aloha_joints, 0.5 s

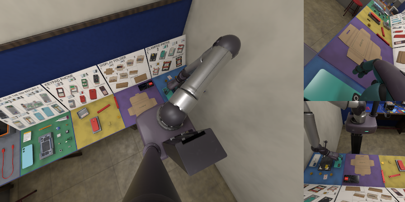R joints 64 69 19 98 4 45 -148, 319 -197 86, 0 0 -100, -4 100 0, 88, tips 15 -5 125, 24 98 126, 6 98 126, -10 40 66, -22 39 59. Torso joints 876. Base. Camera -7 130 934, 33 -14 -93, -39 -92 0
[1.112, 1.198, 0.331, 1.712, 0.074, 0.793, -2.578, 0.91, 0.015, -0.005, 0.125, 0.024, 0.098, 0.126, 0.006, 0.098, 0.126, -0.010, 0.040, 0.066, -0.022, 0.039, 0.059, 0.876, 0.000, 0.000, 0.000]

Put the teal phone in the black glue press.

[1.096, 1.326, 0.314, 1.627, 0.051, 0.754, -2.596, 0.92, 0.015, -0.004, 0.124, 0.024, 0.098, 0.126, 0.006, 0.098, 0.125, -0.010, 0.040, 0.066, -0.021, 0.039, 0.059, 0.876, 0.000, 0.000, 0.000]
